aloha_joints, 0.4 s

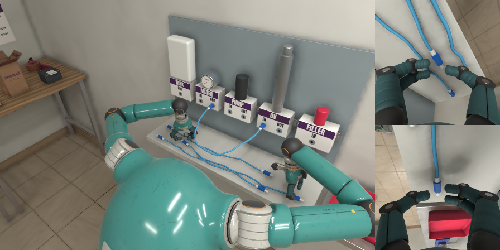R joints 76 73 -51 123 78 -103 64, 431 -276 38, 8 -20 -98, 100 4 7, 25, tips 0 -22 129, 12 20 130, -12 20 131. L joints 65 72 -38 120 73 -99 13, 466 286 38, 18 10 -98, -71 70 -6, 25, tips 0 22 130, 12 -20 130, -12 -20 130. Torso joints 432. Base. Camera -338 -351 902, 63 48 -60, 58 -82 -5
[1.142, 1.264, -0.657, 2.095, 1.272, -1.723, 0.225, 0.20, 0.000, 0.022, 0.130, 0.012, -0.020, 0.130, -0.012, -0.020, 0.130, 1.325, 1.273, -0.883, 2.148, 1.367, -1.791, 1.108, 0.20, 0.000, -0.022, 0.129, 0.012, 0.020, 0.130, -0.012, 0.020, 0.131, 0.432, 0.000, 0.000, 0.000]

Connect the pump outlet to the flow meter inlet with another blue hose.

[1.127, 1.239, -0.677, 2.065, 1.242, -1.708, 0.240, 0.20, 0.000, 0.022, 0.130, 0.012, -0.021, 0.131, -0.012, -0.021, 0.130, 1.300, 1.255, -0.901, 2.127, 1.338, -1.769, 1.098, 0.20, 0.000, -0.022, 0.129, 0.012, 0.020, 0.130, -0.012, 0.021, 0.130, 0.432, 0.000, 0.000, 0.000]
